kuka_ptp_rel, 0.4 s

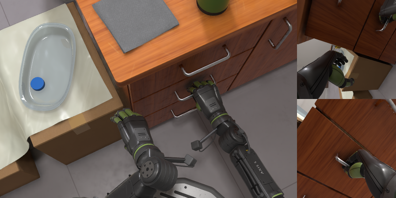R joints 21 3 -51 63 -39 2 58, 508 121 396, 45 45 -77, 55 55 64, 0, tips 14 48 122, 22 51 126, 4 47 123, -12 43 120, -27 56 109. L joints -14 13 -31 142 129 106 -153, 282 253 538, -4 46 -89, -90 -41 -17, 57, tips 15 -11 124, 21 -83 125, 4 -83 125, -12 -83 122, -28 -85 109. Torso joints 104. Camera 107 124 1485, 29 11 -95, 33 -94 -1

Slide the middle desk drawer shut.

R: PTP_REL {A1 -1.94, A2 -0.35, A3 2.09, A4 -0.14, A5 -0.96, A6 1.21, A7 -1.53}
